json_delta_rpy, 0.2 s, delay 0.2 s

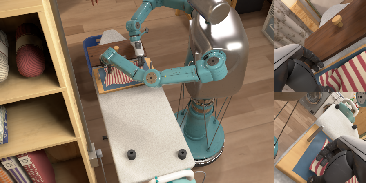R 413 -102 913, 0 0 -100, -22 98 0, 38, tips 15 19 124, 21 74 125, 4 71 125. L 614 -52 912, 0 0 -100, -48 88 0, 51, tips 15 -14 125, 21 -80 126, 4 -81 126. Base. Camera 439 1228 2224, 0 -64 -77, -100 1 -1

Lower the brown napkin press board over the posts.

{"right": {"position": {"x": 0.8, "y": -0.4, "z": 13.8}, "grip": 0.44}, "left": {"position": {"x": 0.2, "y": -0.3, "z": 16.8}, "grip": 0.56}}
